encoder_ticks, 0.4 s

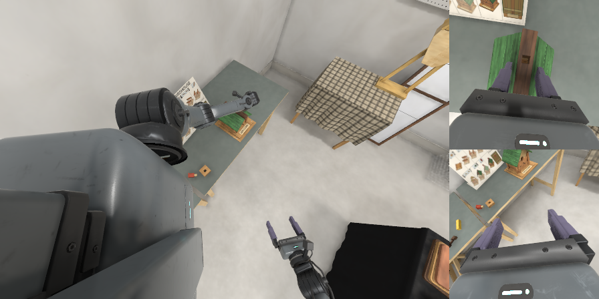R joints 37 42 -65 97 -49 9 -148, 396 -29 334, -8 81 -58, 100 6 -5, 94. L joints 8 32 11 51 7 -82 -73, 308 691 180, -39 38 -84, 71 71 0, 49. Torso joints 755. Base. Camera 166 56 1042, 4 36 -93, 99 -11 0
2470,2524,1309,3154,1491,2149,368,94,2142,2408,2175,2627,2125,1120,1219,49,755,0,0,2048

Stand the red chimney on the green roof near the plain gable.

2470,2523,1309,3154,1491,2149,368,94,2080,2420,2226,2789,2115,1006,1200,49,755,0,0,2048
